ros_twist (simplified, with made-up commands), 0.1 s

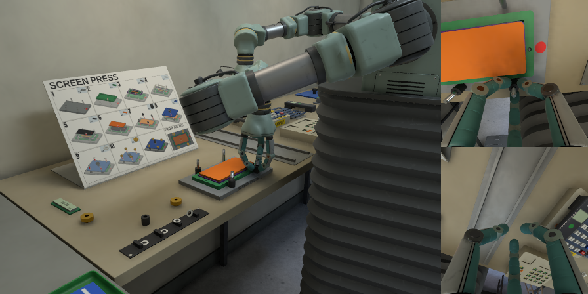R 542 -213 920, 0 1 -100, -24 -97 -1, 25, tips 0 -20 147, 18 10 147, -18 10 146. L 353 101 840, 0 0 -100, 20 -98 0, 13, tips 0 14 147, 13 -7 147, -13 -7 147. Base. Camera -4 975 1229, 45 -83 -34, -88 -48 0

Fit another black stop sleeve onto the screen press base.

right_twist: {linear: {x: 0.000, y: 0.000, z: 0.000}, angular: {x: 0.00, y: 0.00, z: 0.00}}
right_gripper: {position: 0.025}
right_thumb: {thumb_x: 0.000, thumb_y: 0.000, thumb_z: 0.000}
right_index: {index_x: 0.000, index_y: 0.000, index_z: 0.000}
right_middle: {middle_x: 0.000, middle_y: 0.000, middle_z: 0.000}
left_twist: {linear: {x: 0.000, y: 0.000, z: 0.000}, angular: {x: 0.00, y: 0.00, z: 0.00}}
left_gripper: {position: 0.011}
left_thumb: {thumb_x: 0.000, thumb_y: 0.020, thumb_z: 0.005}
left_index: {index_x: 0.026, index_y: -0.010, index_z: 0.010}
left_middle: {middle_x: -0.030, middle_y: -0.015, middle_z: 0.015}
cmd_vel: {linear: {x: 0.000, y: 0.000}, angular: {z: 0.00}}
